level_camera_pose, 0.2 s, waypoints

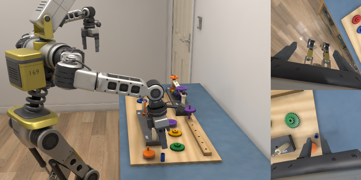R 94 523 912, 17 99 2, 12 0 -99, 26. L -267 320 1670, 0 100 0, 70 0 -71, 110. Base. Camera 610, 0 33 94, 100 1 0
R524631478517599502512500401026 L433580668500600500570500429110 B500500500

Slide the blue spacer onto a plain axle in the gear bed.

R523634478518598502512500401026
